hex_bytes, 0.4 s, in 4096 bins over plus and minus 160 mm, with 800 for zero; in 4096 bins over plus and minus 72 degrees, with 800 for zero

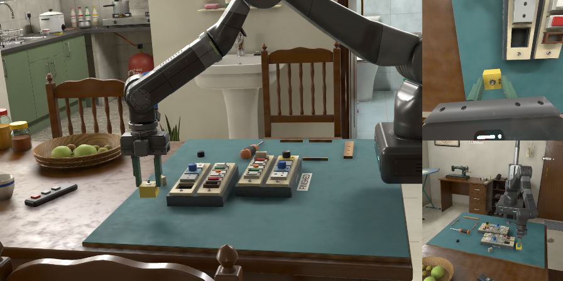R -185 481 1420, 0 100 0, 99 0 -14, 39. Base. Camera 573, -2 26 96, 100 7 0

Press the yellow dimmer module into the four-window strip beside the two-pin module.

8B68A977E7F98054A7FD6800800800
